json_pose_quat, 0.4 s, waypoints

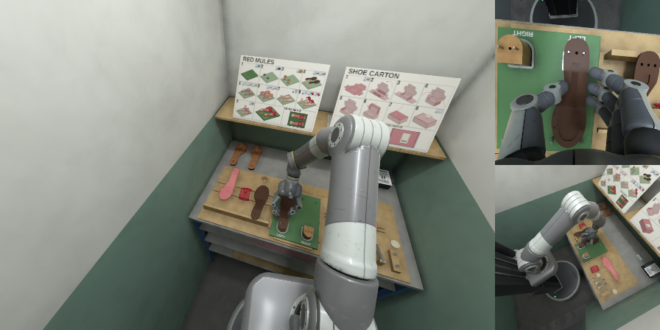R 510 55 869, -40 6 -91, 13 99 1, 35, tips 0 -29 175, 30 29 178, 0 29 178, -30 29 178. Base. Camera 19 169 1711, 67 10 -73, 15 -99 0
{"arm": {"position": [0.510, 0.055, 0.869], "rotation": [0.206, -0.061, -0.977, -0.019], "gripper": 0.035, "thumb": [0.000, -0.029, 0.175], "index": [0.030, 0.029, 0.178], "middle": [0.000, 0.029, 0.178], "ring": [-0.030, 0.029, 0.178]}, "base": [0.000, 0.000, 0.000]}

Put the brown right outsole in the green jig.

{"arm": {"position": [0.510, 0.055, 0.870], "gripper": 0.045, "thumb": [0.000, -0.035, 0.176], "index": [0.030, 0.034, 0.178], "middle": [0.000, 0.034, 0.178], "ring": [-0.030, 0.034, 0.178]}}
